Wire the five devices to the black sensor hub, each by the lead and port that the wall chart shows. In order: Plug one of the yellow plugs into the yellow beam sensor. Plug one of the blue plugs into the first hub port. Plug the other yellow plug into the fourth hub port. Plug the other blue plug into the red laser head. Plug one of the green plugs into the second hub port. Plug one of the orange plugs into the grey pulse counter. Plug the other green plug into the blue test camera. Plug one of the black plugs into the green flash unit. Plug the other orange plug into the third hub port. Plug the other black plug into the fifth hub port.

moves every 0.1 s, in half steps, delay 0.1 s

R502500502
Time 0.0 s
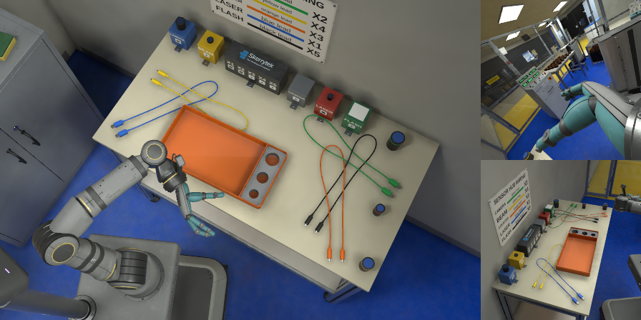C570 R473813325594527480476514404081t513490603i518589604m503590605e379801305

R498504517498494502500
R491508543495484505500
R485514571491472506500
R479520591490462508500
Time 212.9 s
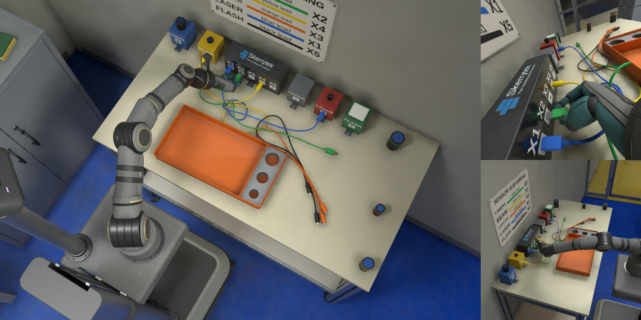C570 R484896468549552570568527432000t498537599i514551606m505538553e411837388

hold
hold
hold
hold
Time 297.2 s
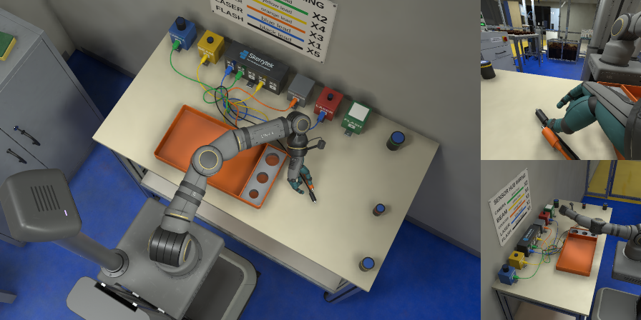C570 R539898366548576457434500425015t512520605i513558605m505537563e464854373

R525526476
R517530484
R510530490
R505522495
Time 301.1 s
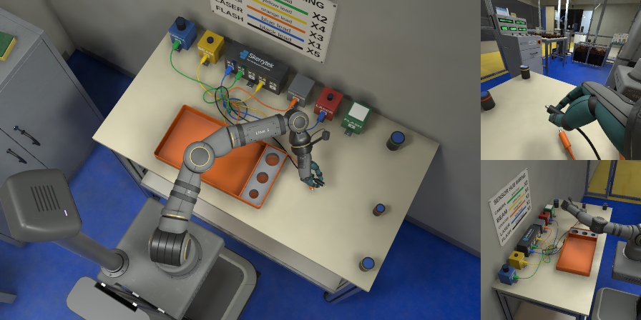C570 R548886369560577478466500406004t514528604i513551605m505538553e455846375

R522492534500454500500
R524496534500454500500
R524498534500452500500t502513496i502488496
R522498534500452502500t502516495i502486495
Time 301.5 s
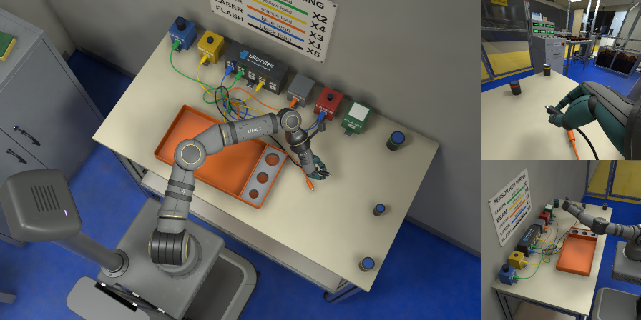C570 R552885375563577493489500401004t514528605i513551605m505538553e451844375

R522498534500454502500t502518494i502484494
R524498536500454500500t502519492i503482492
R524498534500454500500t502521491i504479491
R524500534500454500500t502521491i504478490
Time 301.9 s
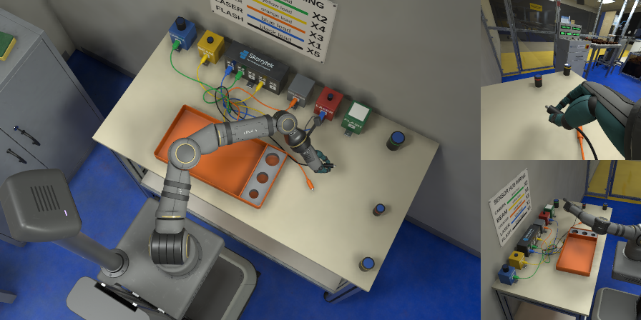C570 R555885382562578510517500401003t514529605i513551605m505538553e447841375

R524500536500454500500
R526500535500454500500
R526500533500452502500
R526498533500452502500
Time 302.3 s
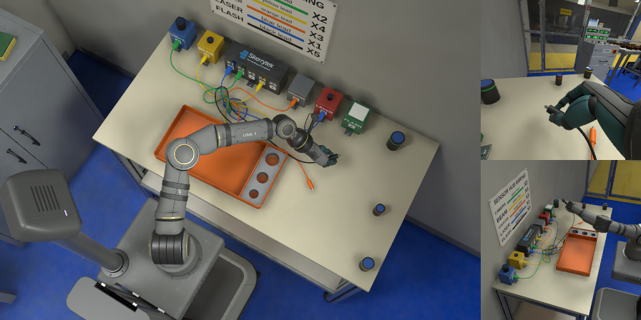C570 R559885388557578526543499410002t514529604i515551605m505538553e447837374

R526498533500454502500
R526500533500454500500
R526500535500454500500
R526500535500452500500
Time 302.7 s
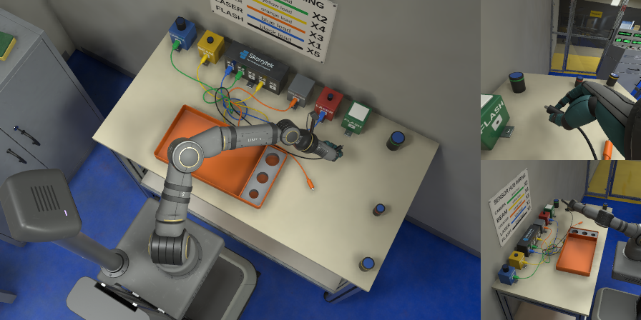C570 R563885395546579540566500425002t514529604i515551605m505538553e451831370

R526502535500452502500
R526504533500454502500
R526508535502456500500
R527520539502466500500t504521491
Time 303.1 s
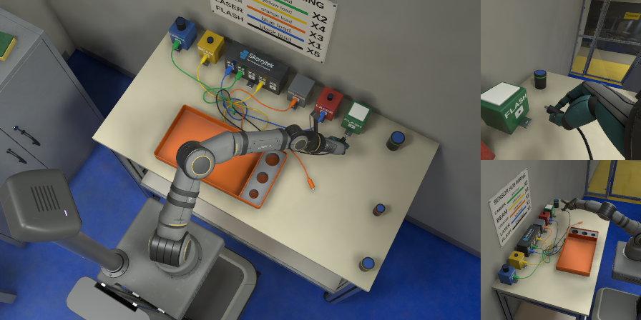C570 R568886402531580552586500448002t514529604i515551605m505538553e462824362

R527534539502476500500
R525546538
R521552530
R516544525
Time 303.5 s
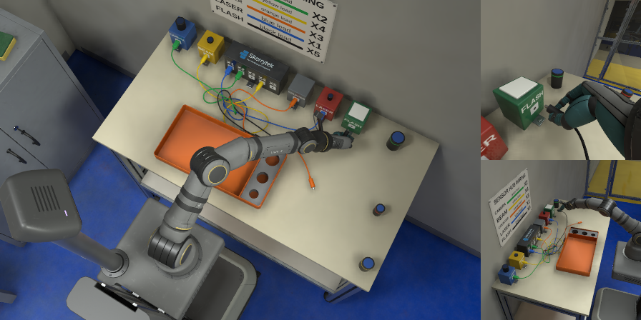C570 R572892409524579556592500460002t516529604i515551605m505538553e469829361

R513530520
R507514513t501518493i502481492
R503506505t500511496i501487495
Rt500508497i500489496
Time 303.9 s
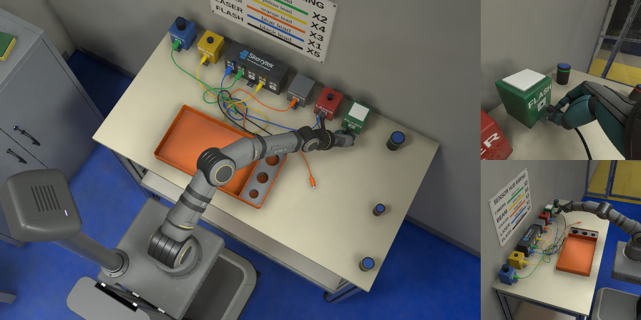C570 R574897412524579556592500460003t516529604i516551605m505538553e471833362

hold
Rt500510497
Ri501490497
hold
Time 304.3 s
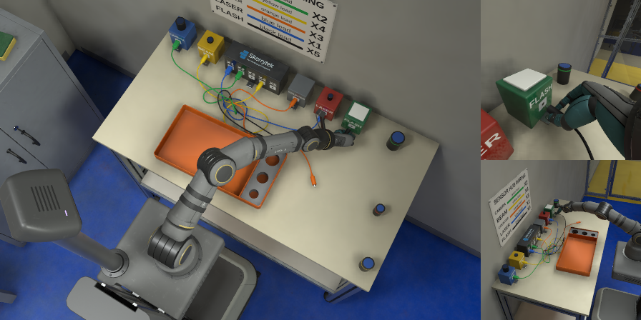C570 R574897412524579557592500461004t516528604i514551605m505538553e471833363

hold
hold
hold
hold
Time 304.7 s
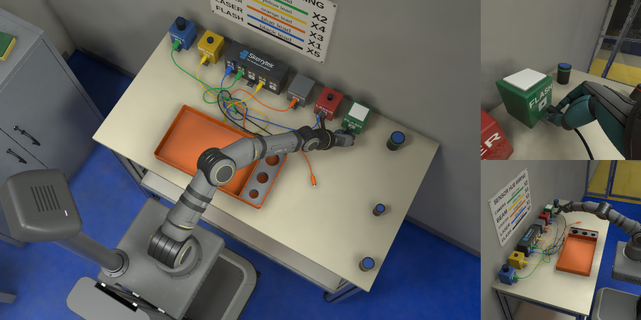C570 R574897412524579557592500461004t516528604i513551605m505538553e471833363

hold
hold
R504500499497494503500
R506500501495490503500
R509498502495488503500
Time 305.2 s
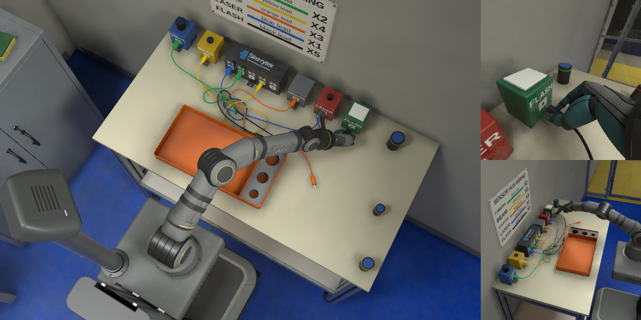C570 R574897412523580556592500462004t516528604i513551605m505538553e472833362

R509498502497490503500
Rt499510497
hold
R500498500500498500500
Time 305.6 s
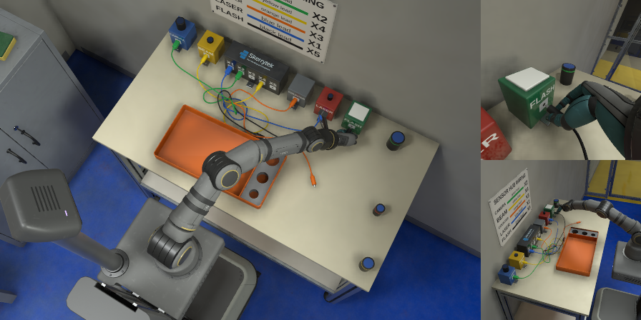C570 R575897413519581555594501467004t515528604i513551605m505538553e475833360

hold
hold
hold
R503498503
R504498507
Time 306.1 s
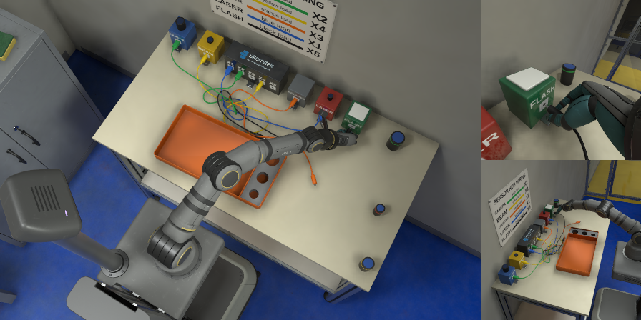C570 R575897413518581556595501467004t515528604i513551605m505538553e475833359

R505500511
R503500512
R500500510
Rt499511497i502488496
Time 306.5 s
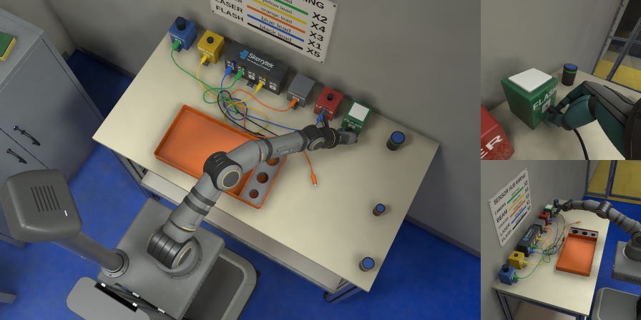C570 R575897414518581555595501467004t515528604i513551605m505538553e476835360

Rt500513496i503486495
Rt500515495i503484494
Rt500517494i503481492
Rt501519493i503479491
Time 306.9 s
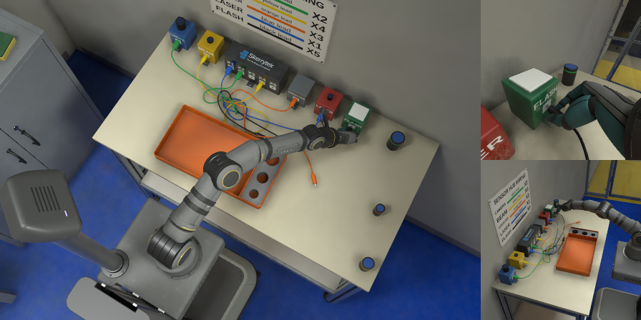C570 R575897414518581555594501467003t514528604i513551605m505538553e476835360

Rt501521491i504478489
hold
hold
hold
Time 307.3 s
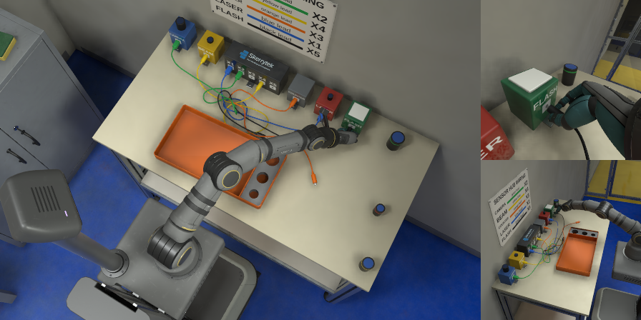C570 R575897414519581555594501467003t515529604i515551605m505538553e476835360

hold
R501498514t501522491i503475488
R501498522t501523490i503474487
R501500522
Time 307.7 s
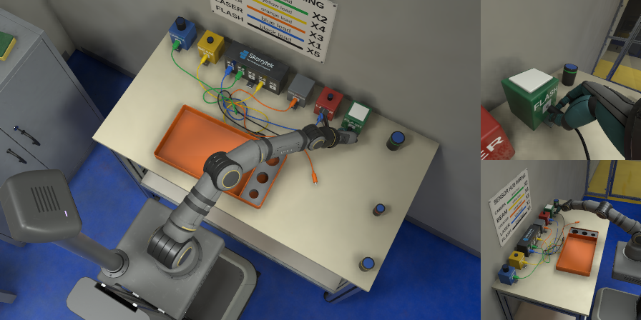C570 R576897415519581555594501467003t514529604i513551605m505538553e476836360

Rt502524490
hold
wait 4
R501500516
hold
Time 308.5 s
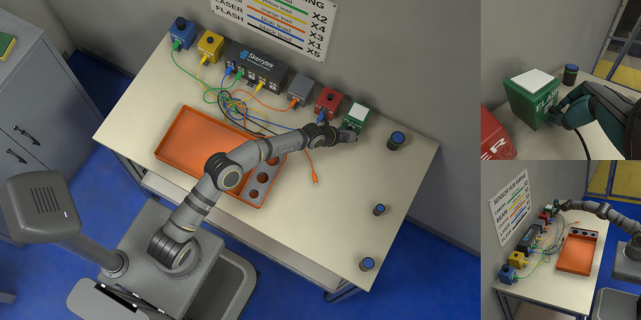C570 R576897415519581555594501467003t513529604i513551605m505538553e476837361

R502500518
R502500518
Rt504524489
R500500518
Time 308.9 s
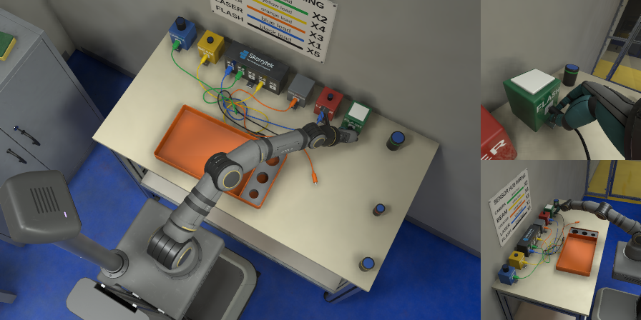C570 R576897415519582555594501467003t512529604i513551605m505538553e476837361

hold
hold
hold
hold
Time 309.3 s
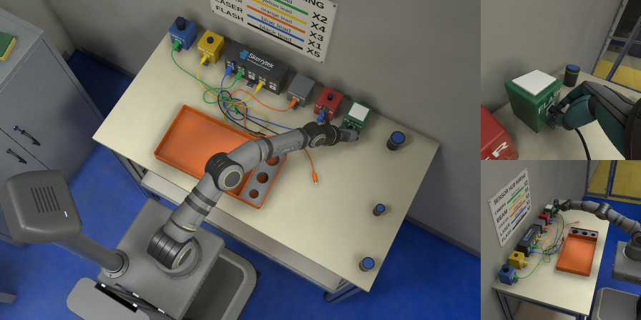C570 R576897416519581555594501467002t513530604i513551605m505538553e476838361

hold
R497500505t505532483i507467480
R497500497t506534481i508465478
R497500495
Rt503527487i506472485
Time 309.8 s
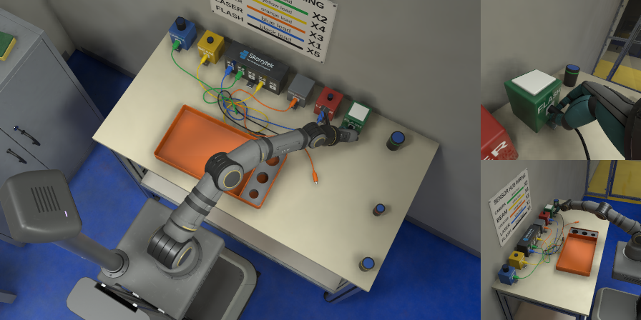C570 R576897416519581555594501467002t515530604i513551605m505538553e476837361

R498498498t500510497i502490497
Rt499499500i500501500
Rt499499500i500501500
Rt499498500i500501500
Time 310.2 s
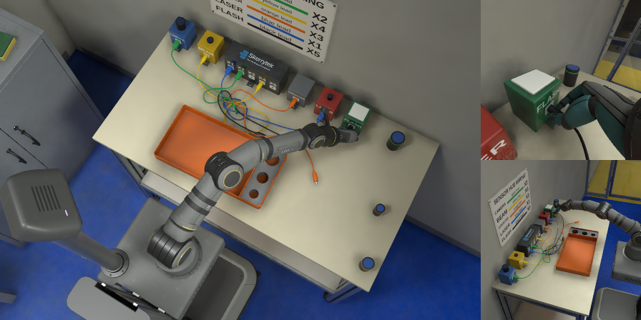C570 R576897416519581555595501467004t515529605i513552605m505538553e476836360

Rt499498500i500501500
Rt499493500i500505500m500500501
Rt498493500i499507500m500500502
Ri500505500m500498506
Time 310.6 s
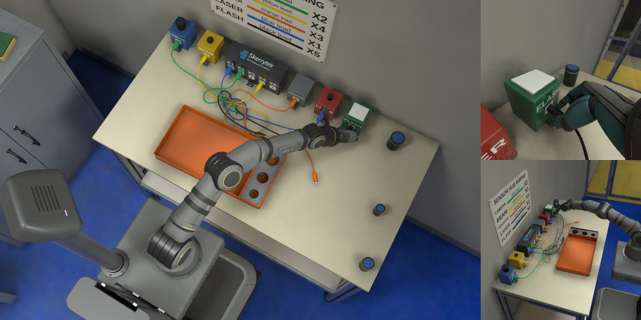C570 R576897415518581556595501467013t514523605i513558605m505538554e476836360

Ri500501500m500498506
R500496498m500499506
R496484493m500501504
R493468485
